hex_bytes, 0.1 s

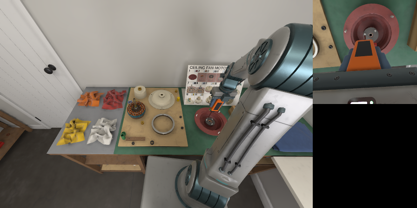R 345 516 424, 0 100 0, 100 0 -3, 42. Base. Camera 717, 0 77 64, 100 0 0

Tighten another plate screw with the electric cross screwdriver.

8047F7818800800800B60800800800
